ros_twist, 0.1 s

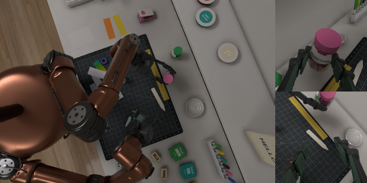R 593 217 218, 12 60 -79, 89 29 36, 66. L 596 411 170, 87 6 -50, -16 -91 -38, 51. Camera 536 203 1067, -5 9 -100, 91 42 0

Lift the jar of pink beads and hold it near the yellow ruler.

right_twist: {linear: {x: 0.039, y: 0.083, z: -0.056}, angular: {x: -0.09, y: 0.42, z: -0.48}}
right_gripper: {position: 0.066}
left_twist: {linear: {x: 0.049, y: -0.138, z: -0.143}, angular: {x: 0.26, y: 0.03, z: -0.21}}
left_gripper: {position: 0.042}
